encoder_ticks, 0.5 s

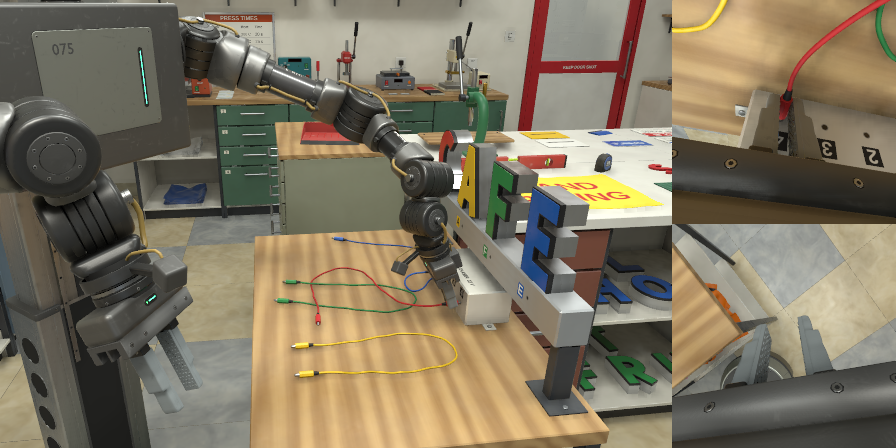R joints 86 45 -92 113 -72 -23 140, 558 -258 253, 39 10 -91, 26 -97 0, 28. L joints 63 39 -88 65 -57 -31 150, 612 424 46, 27 23 -94, -65 76 0, 10. Torso joints 917. Base. Camera 950 -561 637, -50 78 -38, 84 54 0
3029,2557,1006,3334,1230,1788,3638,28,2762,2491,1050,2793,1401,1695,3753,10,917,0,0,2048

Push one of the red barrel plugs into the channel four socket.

3029,2553,1006,3327,1230,1789,3636,28,2769,2476,1049,2730,1421,1723,3708,0,917,0,0,2048
